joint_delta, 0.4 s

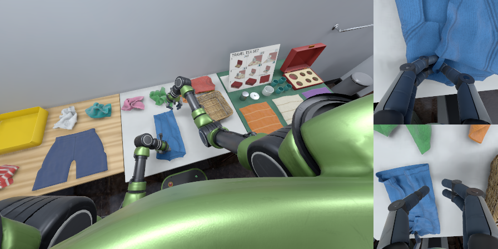R joints -8 25 72 39 -90 101, 616 -72 872, 0 0 -100, 0 -100 0, 24, tips 0 -21 145, 12 20 147, -12 20 147. L joints -16 -15 108 41 -91 93, 340 71 801, 0 -1 -100, -25 -97 1, 0, tips 0 8 146, 12 -4 147, -12 -4 147. Torso joints 673. Base. Camera 93 -16 1658, 42 -12 -90, -27 -96 0

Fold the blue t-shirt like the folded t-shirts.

R500500500500500500499t500499500i500500500m500500500 L498492531493483499500t500471482i500523487m500524487
